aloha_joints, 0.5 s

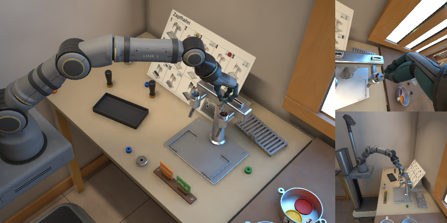R joints 32 45 -11 51 5 49 6, 560 -376 314, -1 1 -100, 71 -70 -1, 0, tips 13 33 104, 20 43 105, 5 46 105. Torso joints 577. Base. Camera -179 -879 1198, 48 48 -73, 72 -70 1
[0.552, 0.790, -0.191, 0.883, 0.079, 0.848, 0.102, 0.00, 0.013, 0.033, 0.104, 0.020, 0.043, 0.105, 0.005, 0.046, 0.105, 0.577, 0.000, 0.000, 0.000]

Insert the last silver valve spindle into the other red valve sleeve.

[0.549, 0.827, -0.207, 0.850, 0.071, 0.833, 0.130, 0.00, 0.013, 0.036, 0.103, 0.020, 0.041, 0.105, 0.005, 0.044, 0.104, 0.577, 0.000, 0.000, 0.000]
